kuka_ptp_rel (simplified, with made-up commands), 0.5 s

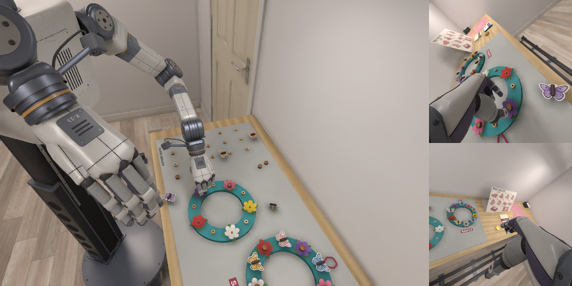R joints 95 58 -67 132 -107 105 -101, 452 -221 505, 0 0 -100, 98 -21 0, 96, tips 15 -12 123, 21 106 124, 4 106 125, -13 107 122, -28 104 102. L joints 22 42 -59 105 41 -44 -1, 431 107 71, 0 0 -100, -59 80 0, 17, tips 15 -24 125, 15 -68 126, 6 -43 74, -10 -40 65, -21 -39 60. Torso joints 890. Base. Camera 649 -390 800, -22 70 -68, 95 30 0

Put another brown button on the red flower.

R: PTP_REL {A1 -0.14, A2 0.08, A3 -0.08, A4 -0.21, A5 -0.16, A6 -0.21, A7 -0.25}
L: PTP_REL {A1 -19.67, A2 9.40, A3 7.76, A4 13.67, A5 -19.46, A6 2.40, A7 18.36}
L: GRIP(16.9)
